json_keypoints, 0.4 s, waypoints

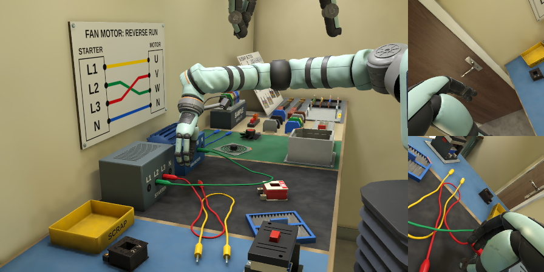R 581 -177 84, 0 0 -100, 37 93 0, 22, tips 13 22 105, 20 56 105, 5 57 105. L 467 310 392, 0 0 -100, -100 0 0, 80, tips 13 6 105, 18 -86 105, 3 -86 105. Base. Camera 558 702 391, -2 -96 -27, -100 2 -1
{"right": {"points": [580.2, -177.1, 203.8, 572.8, -196.8, 83.8, 588.4, -157.9, 83.8], "thumb": [12.6, 22.0, 104.6], "index": [19.6, 56.3, 105.4], "middle": [5.2, 56.7, 105.2]}, "left": {"points": [467.1, 310.4, 512.2, 417.4, 310.4, 392.2, 516.9, 310.1, 392.3], "thumb": [12.7, 6.4, 104.5], "index": [17.8, -85.5, 105.4], "middle": [3.4, -85.9, 105.3]}, "base": [0.0, 0.0, 0.000]}

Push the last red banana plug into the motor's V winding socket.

{"right": {"points": [569.6, -187.3, 197.3, 554.3, -200.6, 77.2, 586.1, -173.5, 77.5], "thumb": [12.1, 21.6, 104.7], "index": [19.7, 57.1, 105.5], "middle": [5.2, 57.2, 105.3]}, "left": {"points": [467.4, 310.6, 512.0, 417.7, 310.6, 392.0, 517.3, 310.4, 392.0], "thumb": [12.8, 6.8, 104.7], "index": [17.8, -85.8, 105.6], "middle": [3.4, -85.9, 105.2]}}
